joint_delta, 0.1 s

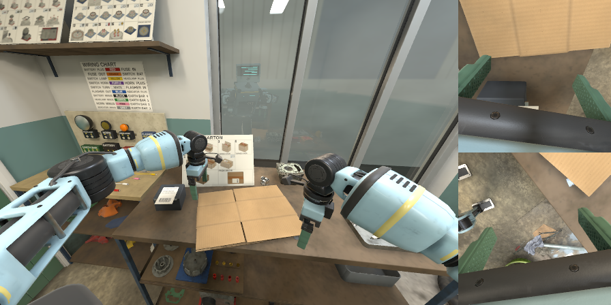R joints 111 9 -78 67 81 -97 154, 584 -28 159, 0 2 -100, 99 -11 0, 110. L joints 115 46 -87 69 89 -91 -51, 609 378 153, 0 -1 -100, -96 -27 0, 110. Torso joints 408. Base. Head 26 26. Camera 195 40 565, 81 40 -43, 44 -90 0

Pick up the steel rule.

L500499500499500500500500 B520468535
